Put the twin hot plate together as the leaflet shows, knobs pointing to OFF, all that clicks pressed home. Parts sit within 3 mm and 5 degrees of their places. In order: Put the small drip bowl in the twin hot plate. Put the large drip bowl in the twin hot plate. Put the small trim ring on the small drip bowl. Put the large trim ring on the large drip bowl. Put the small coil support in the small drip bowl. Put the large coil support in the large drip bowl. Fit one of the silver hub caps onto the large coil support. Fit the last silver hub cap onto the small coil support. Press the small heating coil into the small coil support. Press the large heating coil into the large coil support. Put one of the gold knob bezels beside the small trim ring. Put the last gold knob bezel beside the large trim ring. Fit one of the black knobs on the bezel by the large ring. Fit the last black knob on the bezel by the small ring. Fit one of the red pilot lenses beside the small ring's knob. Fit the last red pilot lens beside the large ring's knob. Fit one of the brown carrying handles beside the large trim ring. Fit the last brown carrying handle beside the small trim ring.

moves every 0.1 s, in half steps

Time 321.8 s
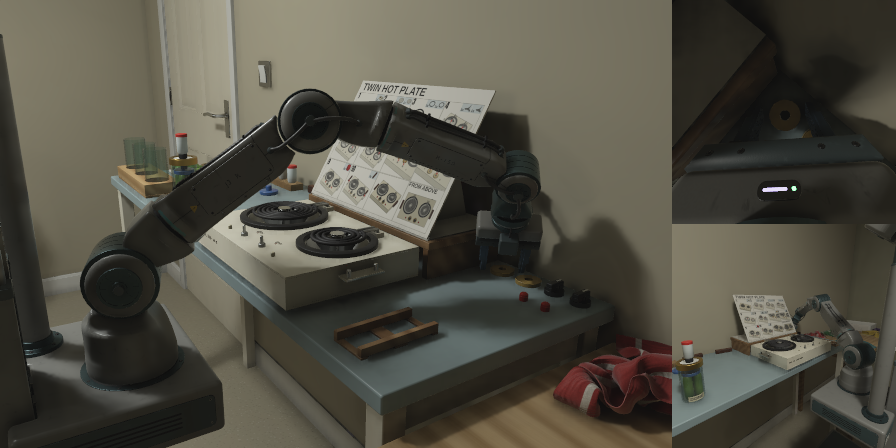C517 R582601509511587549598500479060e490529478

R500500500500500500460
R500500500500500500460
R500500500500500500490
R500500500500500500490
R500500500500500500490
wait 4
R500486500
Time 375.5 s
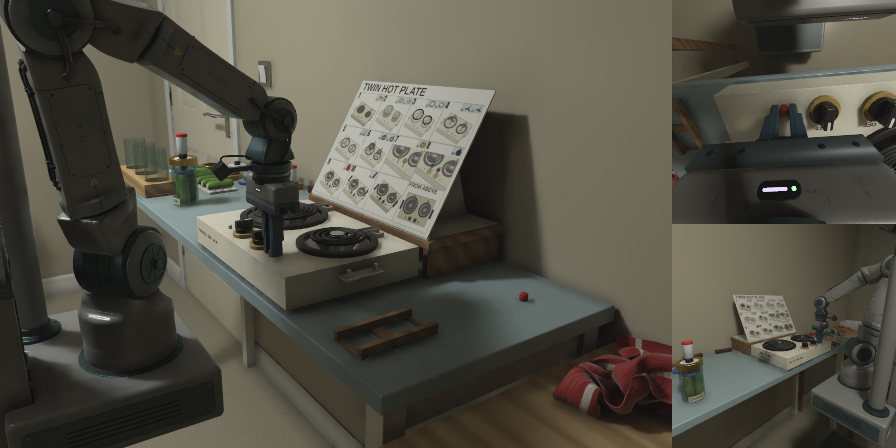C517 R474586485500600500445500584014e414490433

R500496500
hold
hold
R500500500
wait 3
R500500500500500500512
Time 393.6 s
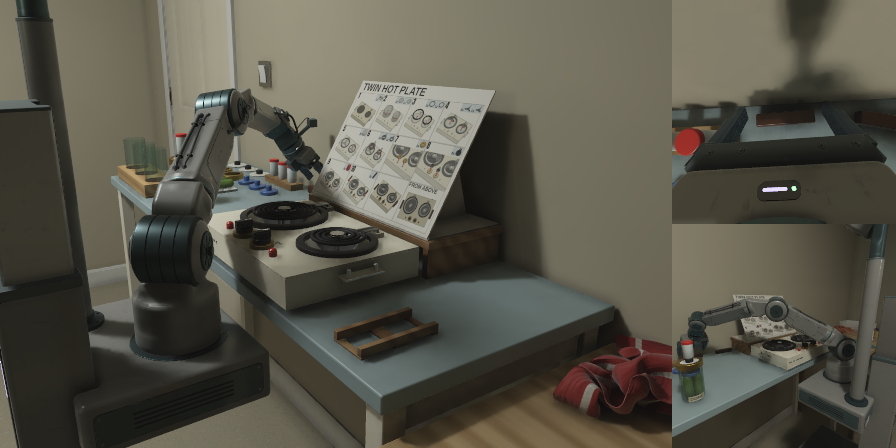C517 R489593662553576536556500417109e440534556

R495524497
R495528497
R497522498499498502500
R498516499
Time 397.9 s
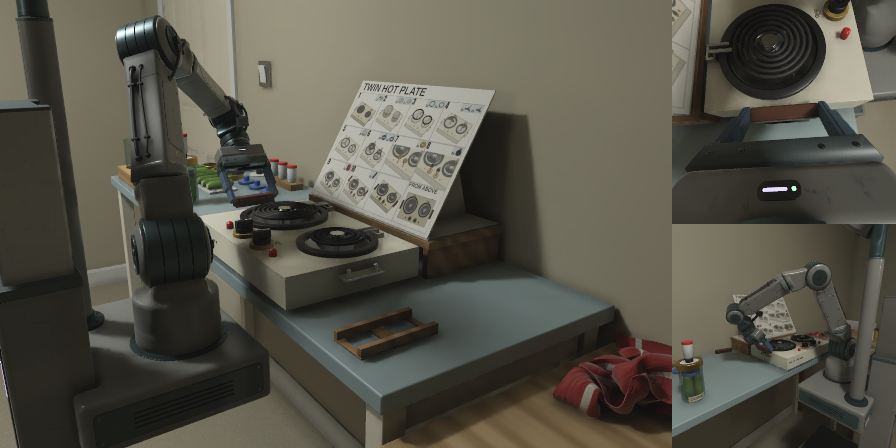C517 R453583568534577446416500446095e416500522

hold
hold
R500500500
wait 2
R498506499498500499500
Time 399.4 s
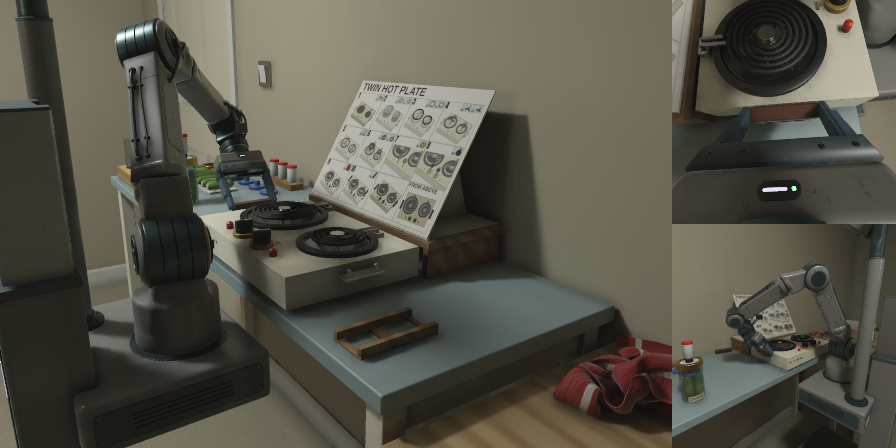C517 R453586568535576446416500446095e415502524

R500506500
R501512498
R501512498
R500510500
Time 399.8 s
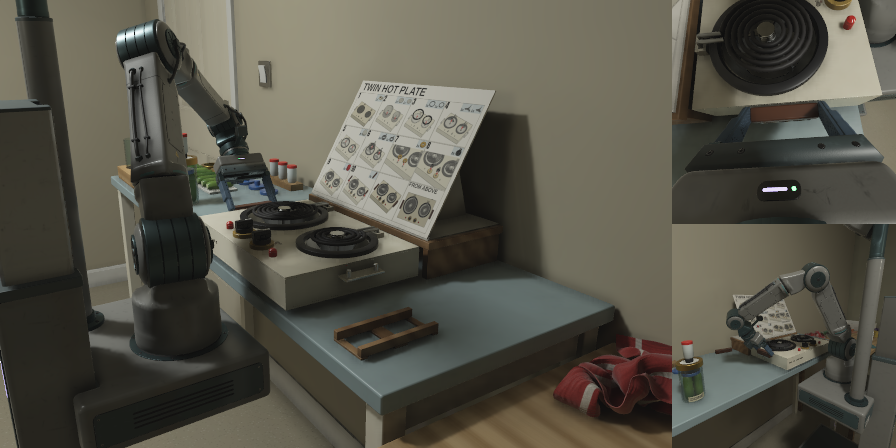C517 R453588568535576446416500446095e415502524

R500514500
R500516500e491506504
R500516500
R500514500
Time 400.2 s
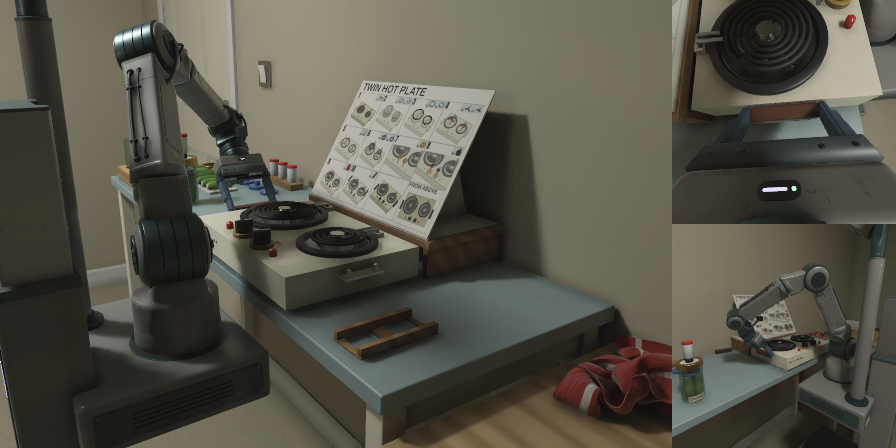C517 R453588568535576446416500446095e414503525

R500508500
R500500500
R500498500
R500496500
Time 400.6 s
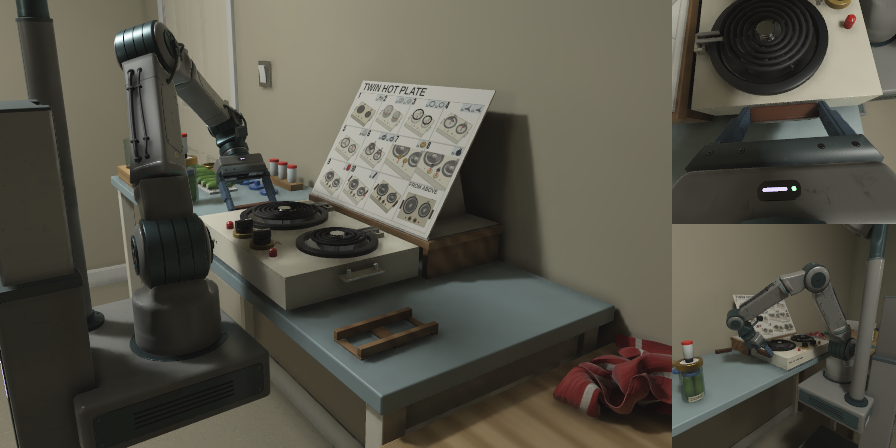C517 R453588568535577446416500446095e414502524

hold
hold
R500500500
hold
hold
hold
R500500500500500500500
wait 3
R500500500500500500511
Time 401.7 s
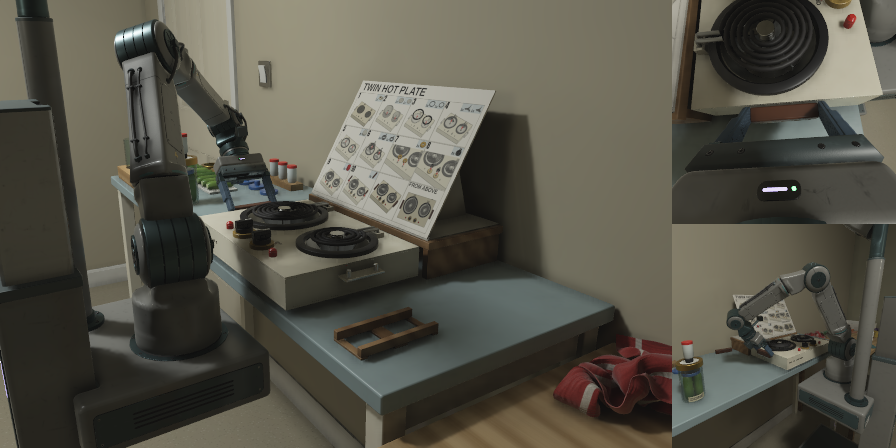C517 R453588568535577446416500446095e414502524

hold
hold
hold
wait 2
R500480500500500500497
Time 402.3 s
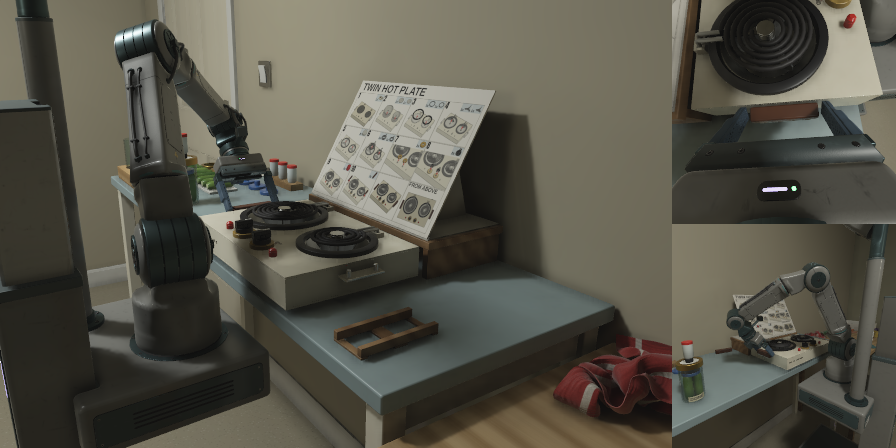C517 R453588568535577446416500446105e414502524

R502462504
R519464527500490500500
R537480556498480499500
R551492584497462501500
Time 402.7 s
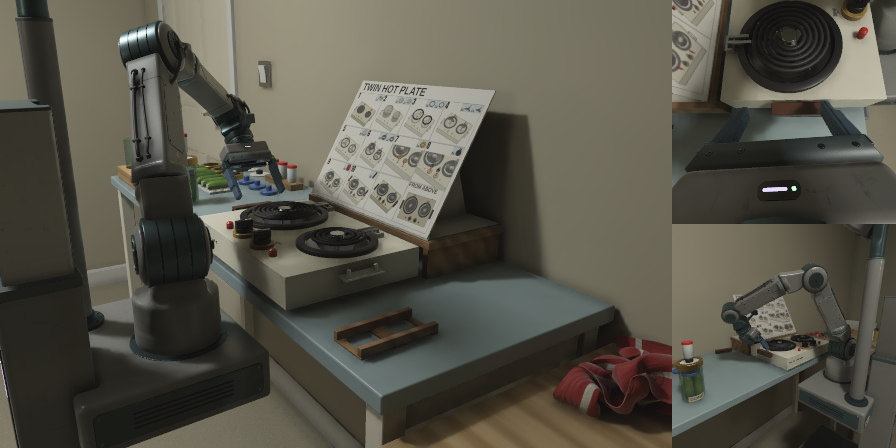C517 R458582576540576449422499437103e416503526

R562496597496448502500
R566498602496436502500e510524535
R567500605498430503500e510520526
R563502604498426503500
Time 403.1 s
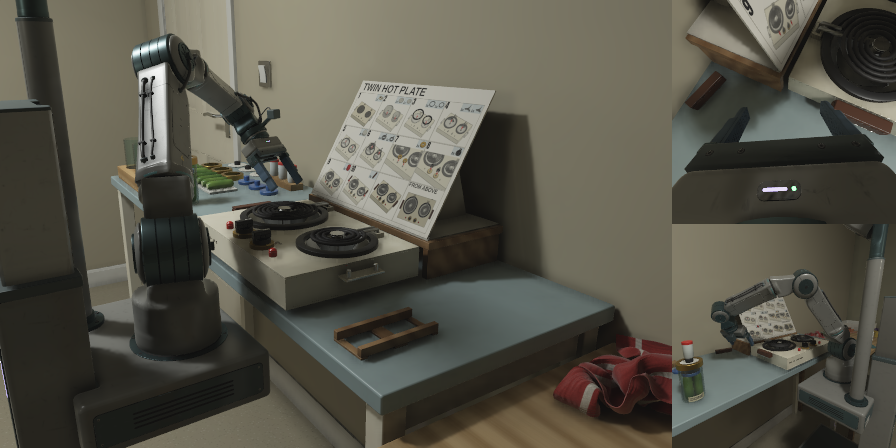C517 R472581598557577471459496409103e418508533

R565502604496426502500
R568504603497428501500
R572508600497430501500
R581516587498438499500
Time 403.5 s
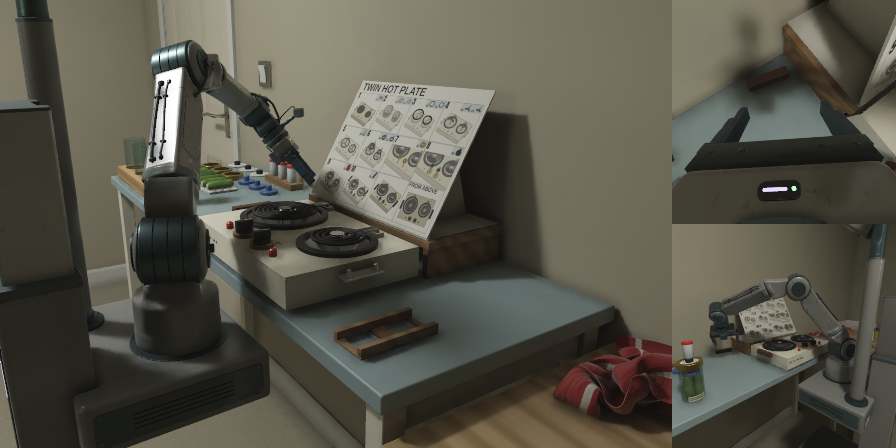C517 R487582619564576500509492401103e426511538

R590524572498448499500
R592534541500468500500
R585540512502486501500
R564538497
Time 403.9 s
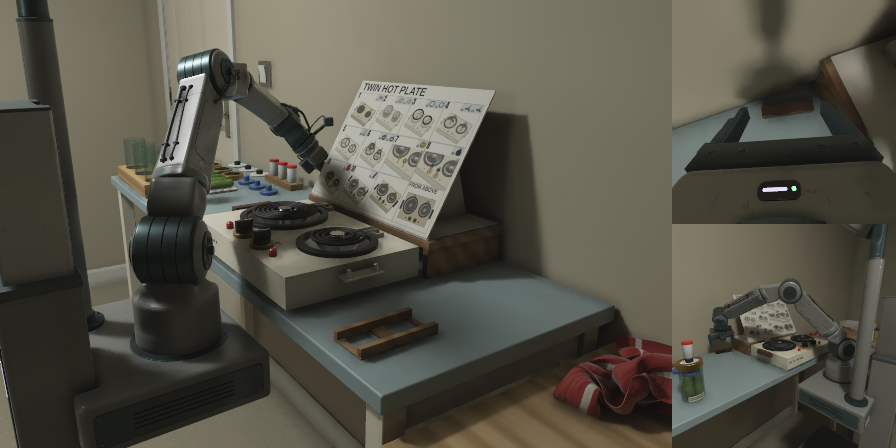C517 R506589625564576512527492404103e437514542

R540530495
R515516497
Re493504505
R500500500
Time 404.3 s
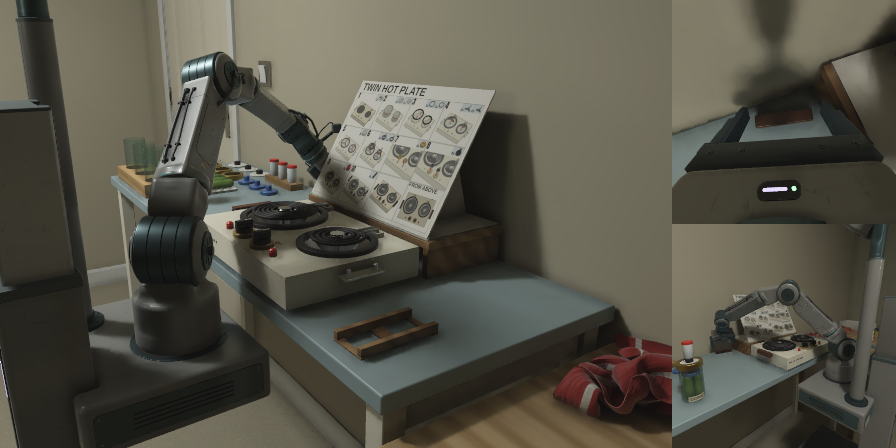C517 R509592625563576512528492404103e439516543

hold
hold
hold
hold
R498512499
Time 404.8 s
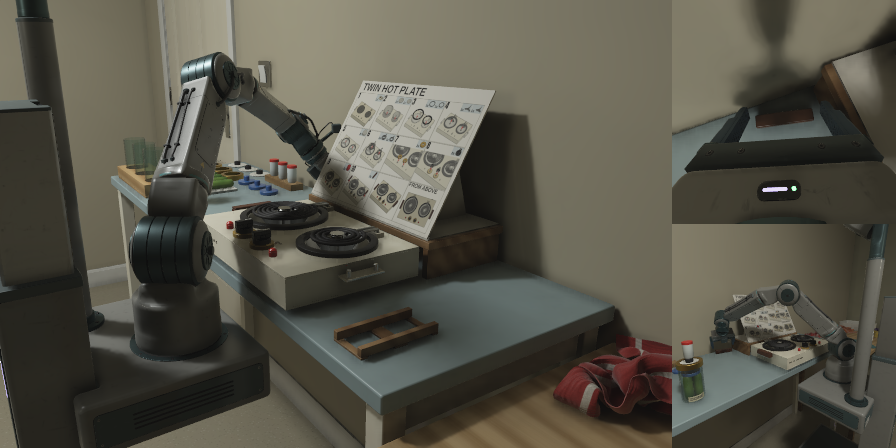C517 R509593625564576512528492404103e438516543

R497524498
R497528498
R498522499
R498516499
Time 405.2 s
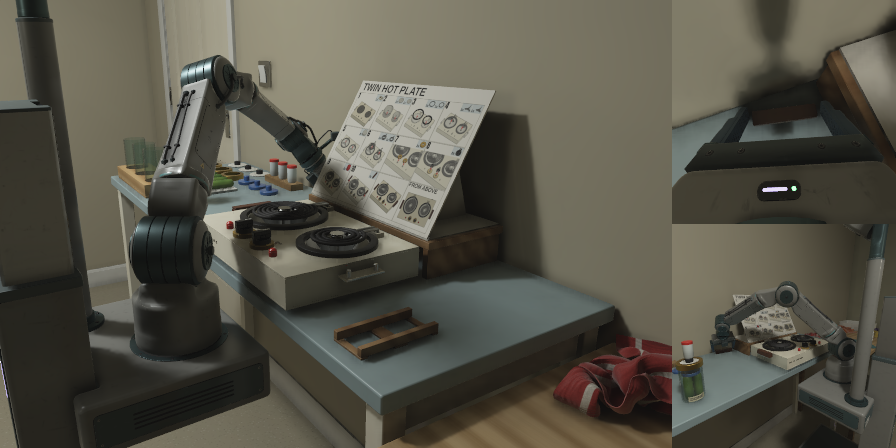C517 R508598625564576512528492404103e438518545

R500512500
R500506500
hold
hold
R500500500500500500460
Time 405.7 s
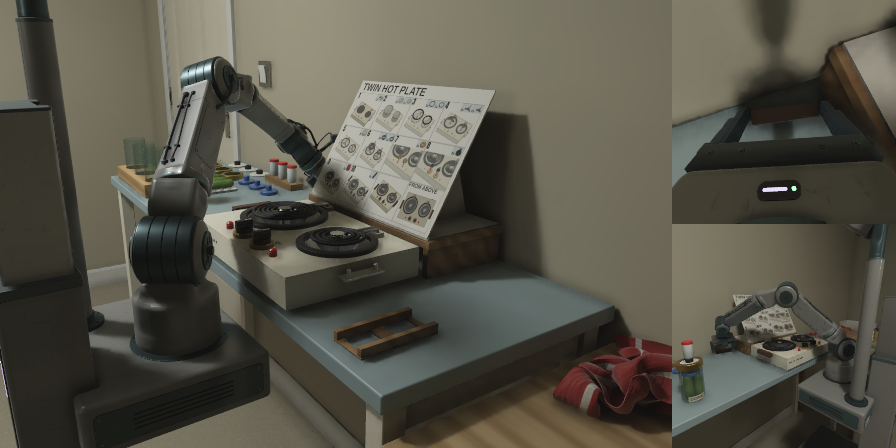C517 R508599625564576512528492404103e437518545

R500500500500500500460
R500500500500500500460
R500500500500500500490
R500500500500500500490
R500500500500500500490
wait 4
R501486498
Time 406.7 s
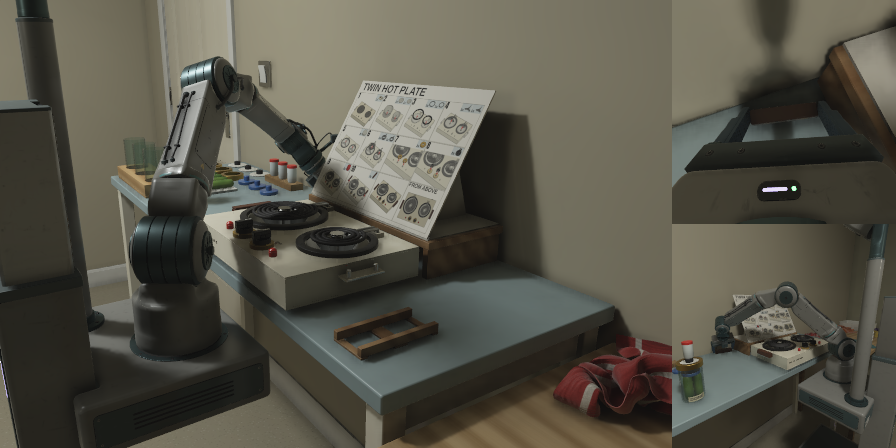C517 R508599625564576512528492404096e437518545

R498470499
R483452502
R461438503
R440422505498506499500
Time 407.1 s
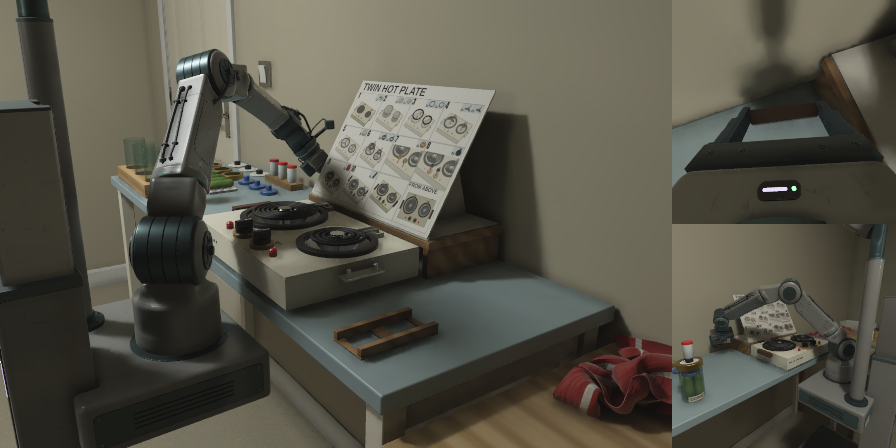C517 R503588625564576512527492404096e436515542

R425410499498512499500
R416416473500516500500
R416430441500520500500
R428456409500524500500
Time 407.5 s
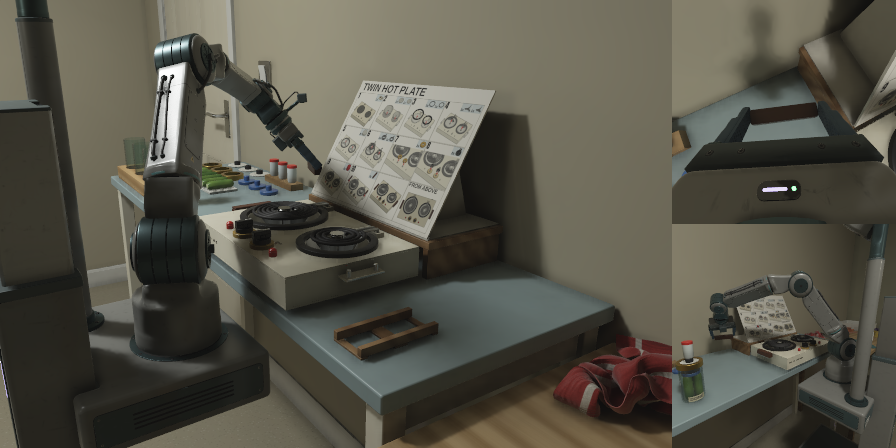C517 R485572618565576504515492401096e428508534

R441480389498528499500e463450431
R463494375498530499500e475452426
R481498367500532500500e491456423
R503502364500532500500
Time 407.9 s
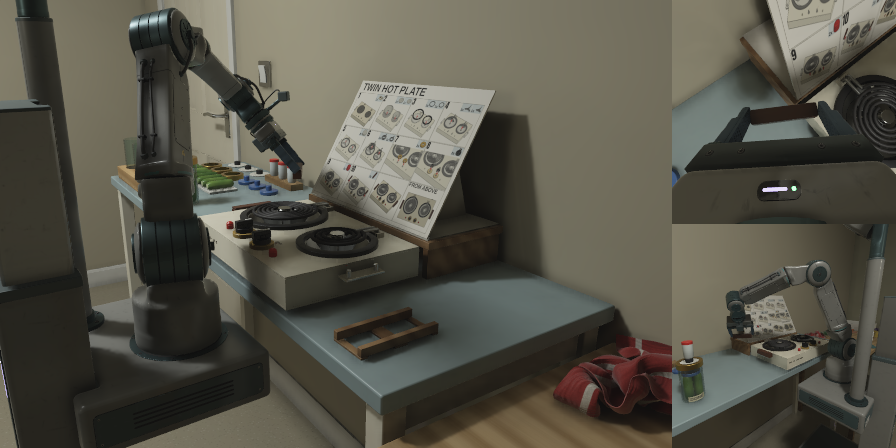C517 R478570591564576490494493400096e423497518

R517500365498534499500
R527500366497536501500
R534500370499536502500
R541500371500536500500
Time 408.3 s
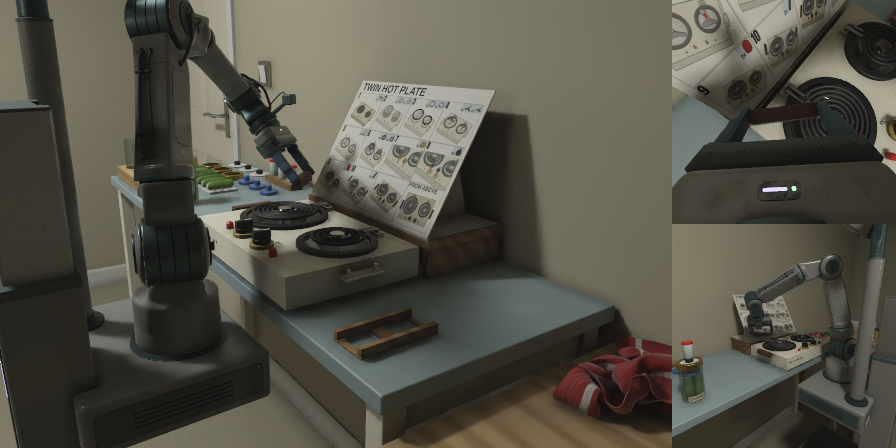C517 R484570564559576475469492405096e428490503

R545500372498536499500
R545502372498536499500
R544502373500536500500
R543500375500536500500
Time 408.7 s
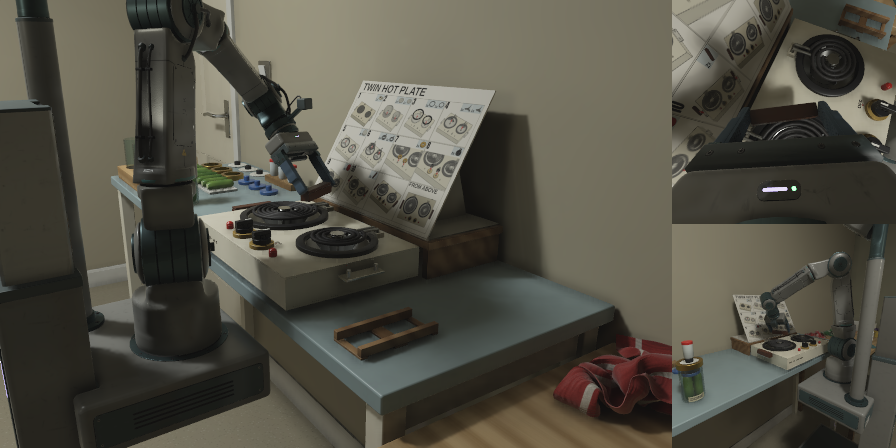C517 R493570537551576460446493416096e434487489

R541500374500534500500
R541500374500534500500
R542498377500532500500
R541498379497530501500e521500434
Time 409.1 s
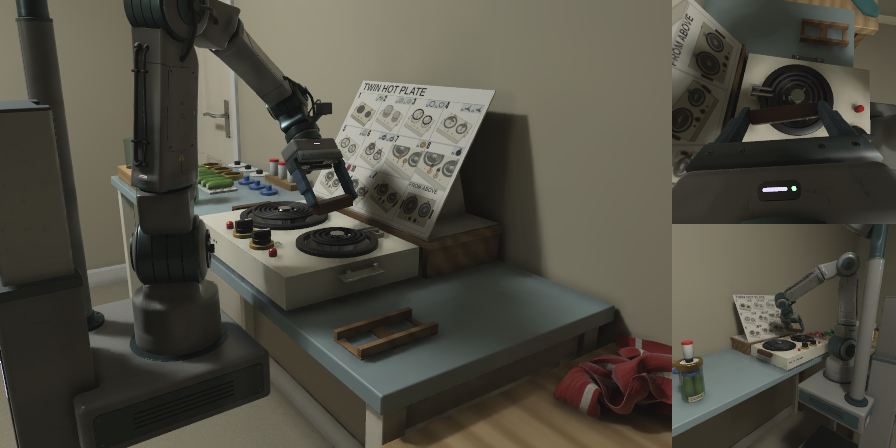C517 R501570510540576449427492432096e439485474

R542500377497528501500
R542508377498526499500
R540516380498524499500
R535530398500518500500
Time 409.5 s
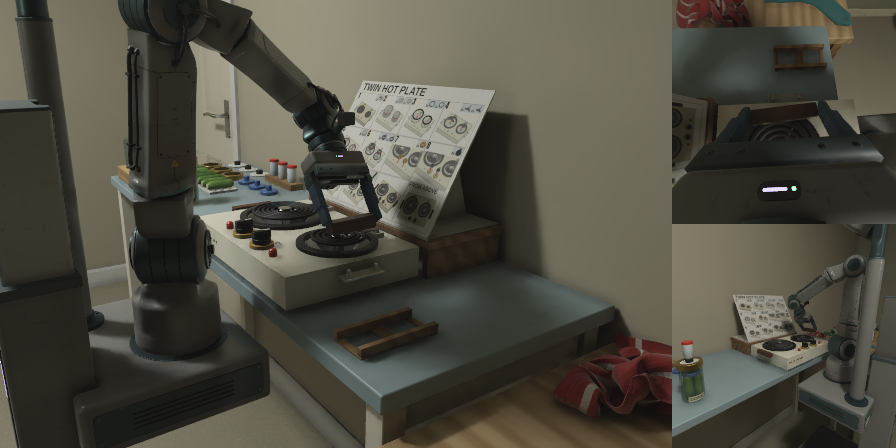C517 R509573484529576442416491447096e441486462

R529542420500514500500
R518546453498508499500
R506540481498504499500
R502524497
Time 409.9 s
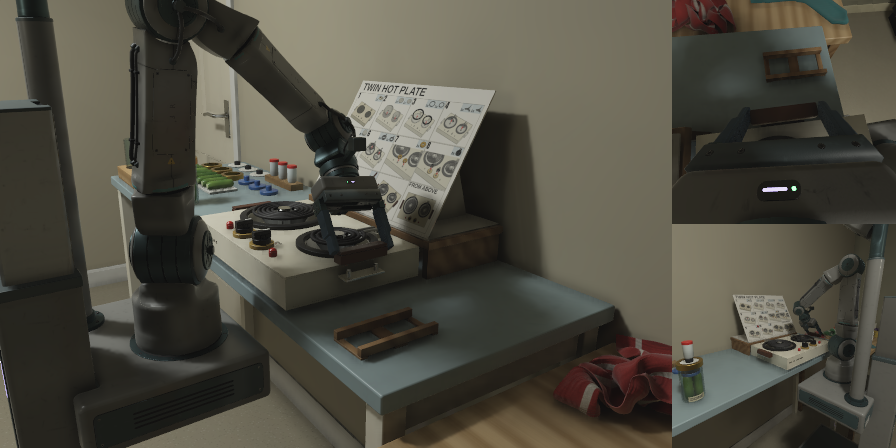C517 R512582475526576440413491452096e441486467

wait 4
R500500500
hold
hold
R503506499
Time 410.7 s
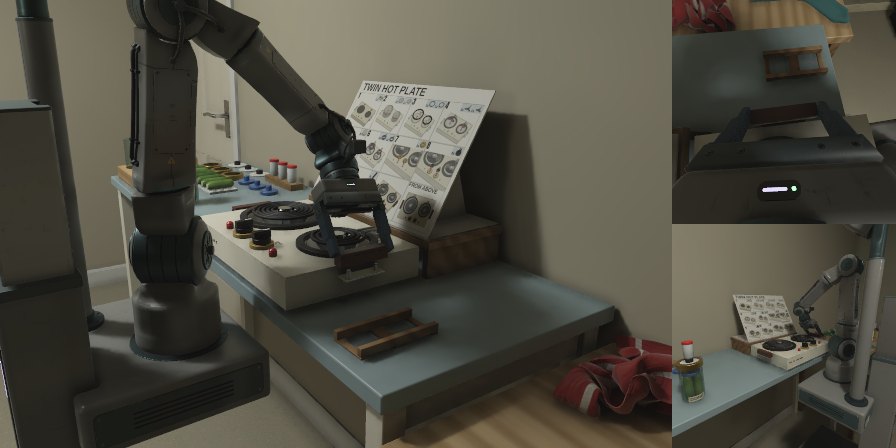C517 R513582475526576440413492452096e441486468

R504510500499500502500
R503510502
R502508501
R500510500
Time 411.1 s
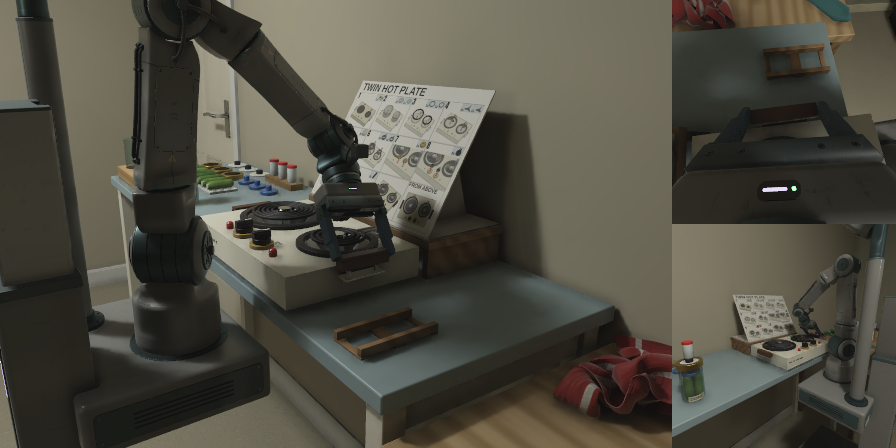C517 R513584475525576440413491452096e441486473

R500510500
R500506500
hold
hold
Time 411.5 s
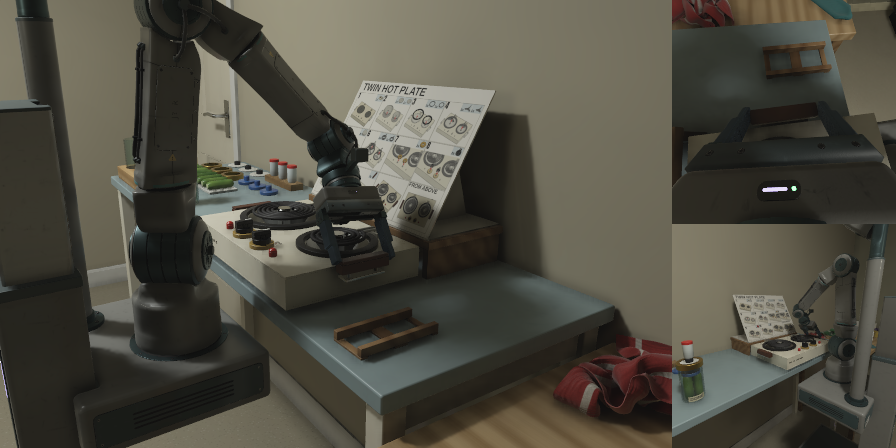C517 R513586475525576440413491452096e441486474

R500500500
R500502500
R500508500
R500512500
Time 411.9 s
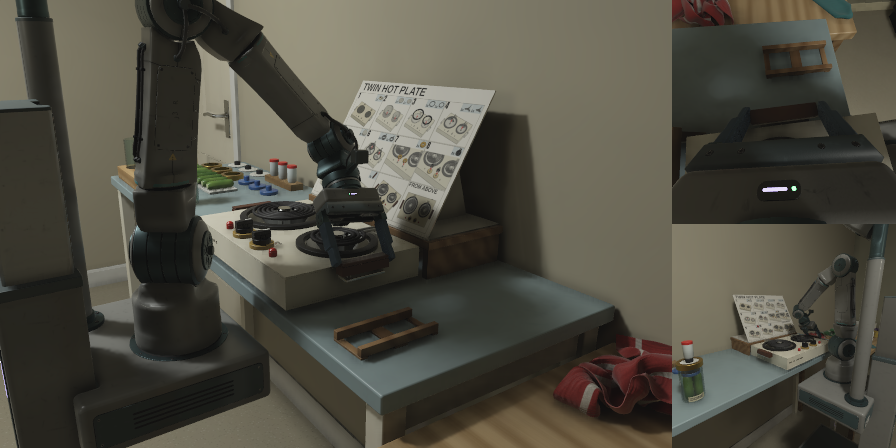C517 R513587475525576440413491452096e441486476

R500512500
R500512500
R500514500
R500516500
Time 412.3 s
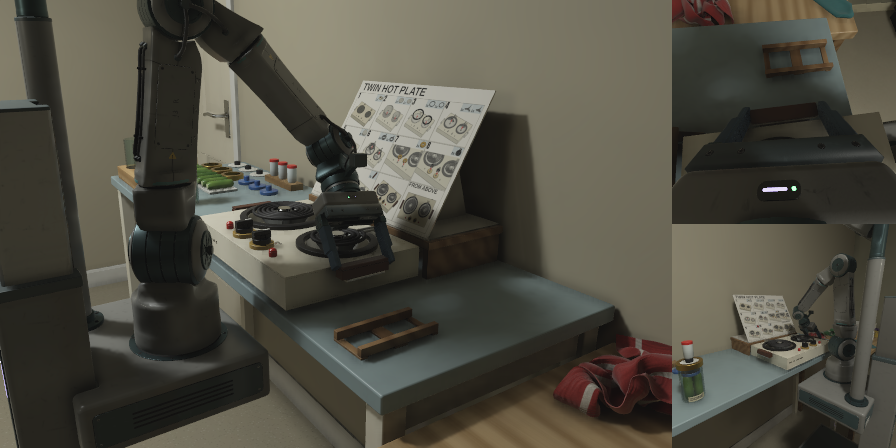C517 R513588475527575440413492452096e441486478

R500516500
hold
R500508500
R500500500
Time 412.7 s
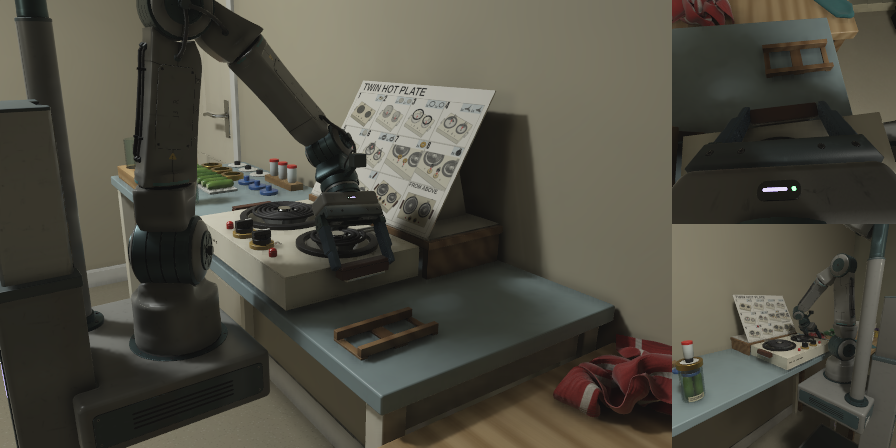C517 R513588475527575440413492451096e441486478

R500498500
R502496501
hold
hold
R500500500500500500500
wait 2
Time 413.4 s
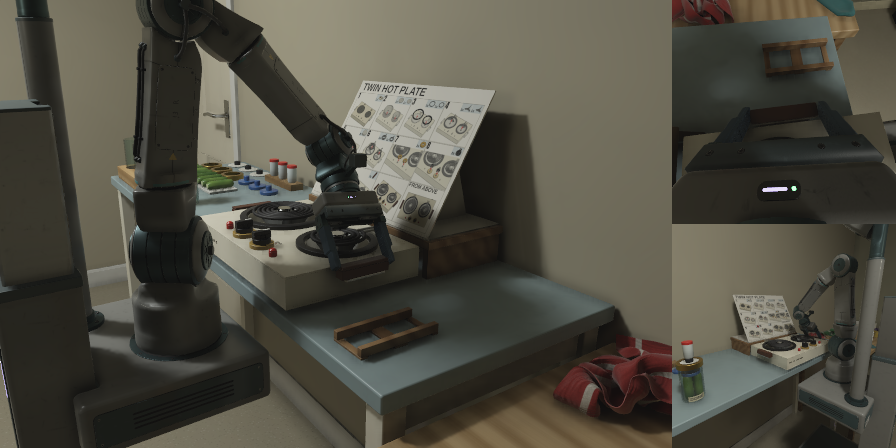C517 R513588475526576440413492451096e441486476

hold
R500500500500500500510
hold
hold
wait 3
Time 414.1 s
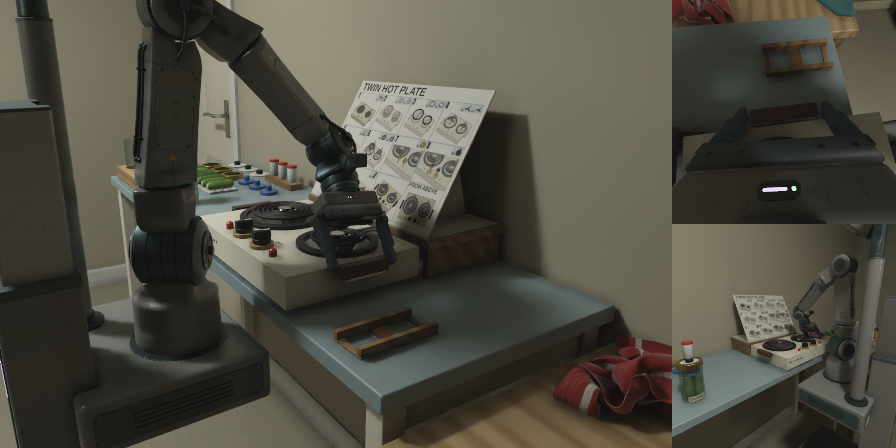C517 R513588475526576440413492451106e441486476

R500480500499502502500
R502458501501504503500
R499442502507516504500
R494434503513532505500
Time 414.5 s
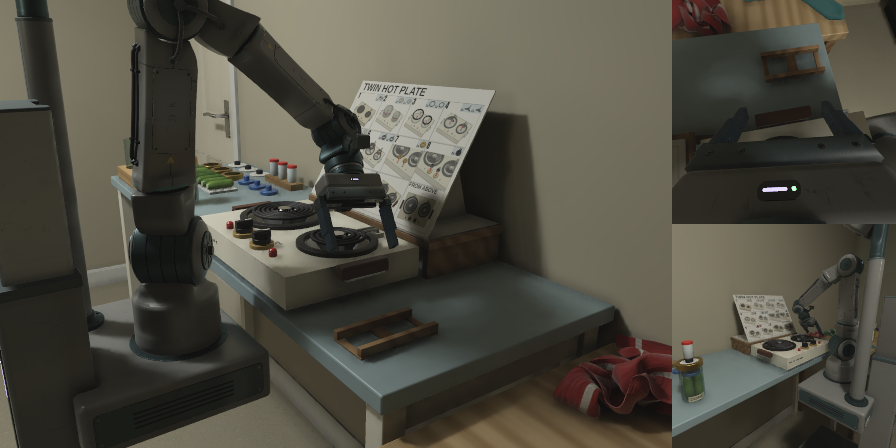C517 R513579476520578441409491459106e441486469

R489428507522552506500
R485428510530566503500
R483432513532572500500
R483436518534574496500e496504470
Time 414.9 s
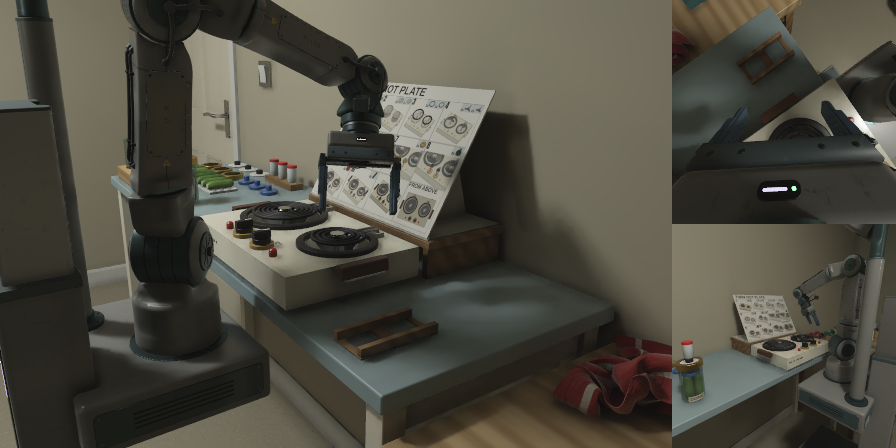C517 R510564478494590457400495503106e440486463

R483438522533576491500e494506458
R482440524532576488500
R478444531530574483500
R475446536528574479500
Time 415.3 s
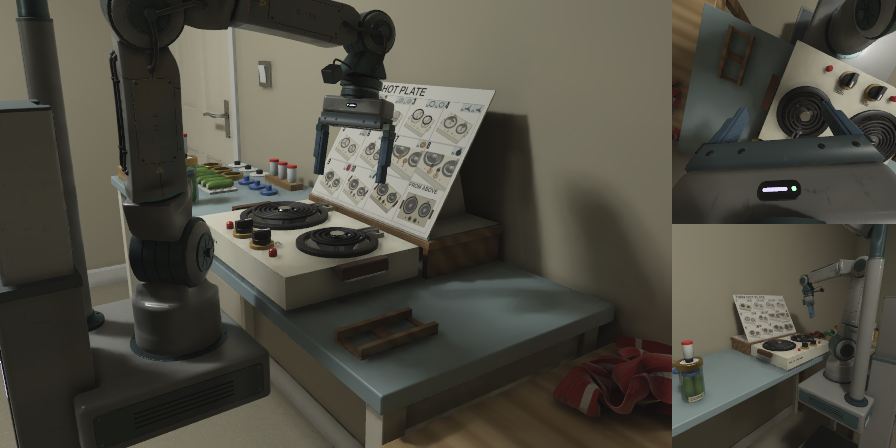C517 R506551484488598485416498555106e437488452

R470454541522568478500
R467466546516558479500
R469480542511542485500
R476490530508526491500
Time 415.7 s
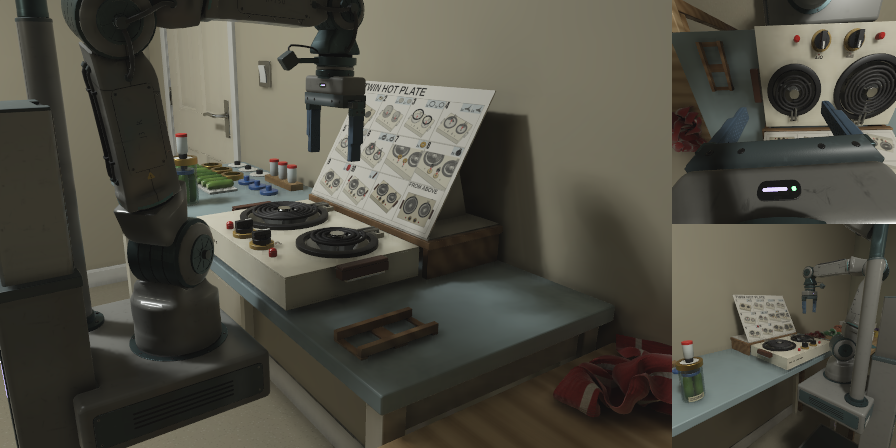C517 R499544493498600499443500582106e429490444

R487498515503512495500
R495500504501504498500
hold
hold
